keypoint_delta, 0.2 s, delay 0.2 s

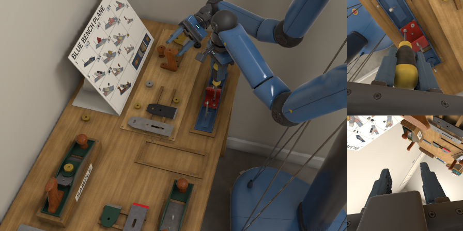R 3 1099 1144, -68 25 -69, 64 66 -39, 50. L 146 1076 993, -1 100 1, -48 -1 88, 30. Base. Camera 1269, 0 80 60, 100 0 0

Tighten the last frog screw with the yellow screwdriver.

R500500500 L502497497501501463495500544 B500500500
